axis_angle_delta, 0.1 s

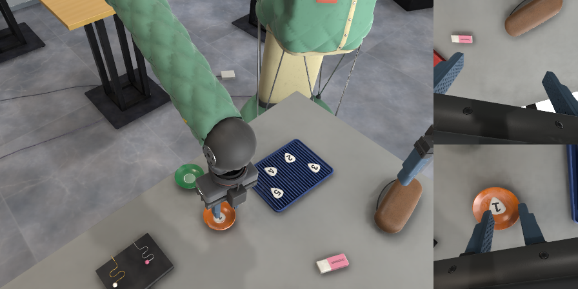R 806 -450 39, 0 0 -100, -41 91 0, 35. L 890 -124 237, 0 0 -100, 0 100 0, 110. Camera 1151 -514 670, -63 8 -77, 11 99 1

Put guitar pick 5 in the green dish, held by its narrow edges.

right position: -1.0 3.4 1.3; rotation: 0.02 0.01 1.00 3.5
left position: 0.0 0.0 0.0; rotation: 0.27 0.48 -0.84 0.1
